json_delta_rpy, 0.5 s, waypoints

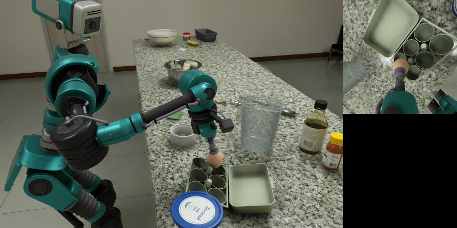R 354 -500 92, 22 -16 -96, -92 -37 -15, 0. Camera 69 -1001 496, 29 84 -46, 94 -34 -2

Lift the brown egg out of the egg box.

{"arm": {"position": {"x": -0.2, "y": -0.2, "z": 15.3}, "rotation": {"roll": 0.0, "pitch": 0.0, "yaw": -0.1}}}
